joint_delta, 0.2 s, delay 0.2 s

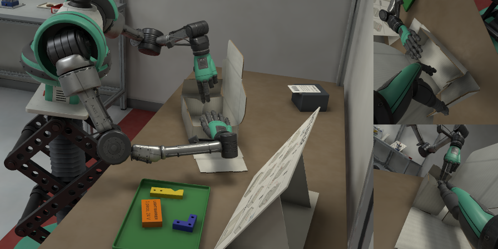R joints 28 22 -14 77 98 -88 -79, 463 -96 11, -12 58 -81, 3 82 58, 28, tips 48 106 74, 27 143 97, 5 153 102, -18 145 98, -40 122 86. L joints 59 34 -50 113 58 -101 -32, 455 112 121, 21 47 -86, -9 88 47, 96, tips 15 11 123, 23 -102 126, 6 -100 126, -10 -41 63, -21 -39 58. Torso joints 240. Base. Camera 294 -1463 748, 6 90 -44, 100 -5 4

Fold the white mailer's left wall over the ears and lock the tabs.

R500494495474498498494501t503499502i500500500m500500500r500500500l499500497 L490516525503524513491489t500490501i500508500m501506499r500501503l500500502 B500500500
